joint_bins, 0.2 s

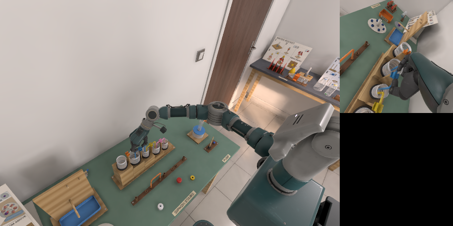R joints 79 15 -89 60 111 -58 -54, 610 82 177, 0 0 -100, 1 100 0, 12, tips 17 28 106, 17 67 107, 6 43 74, -10 40 65, -22 39 59. Torso joints 760. Base. Camera 138 408 1005, 47 -54 -69, -70 -71 8

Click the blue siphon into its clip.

131 130 132 136 133 118 118 32 128 129 128 128 128 128 128 128 128 128 128 128 128 128 128 129 128 128 128
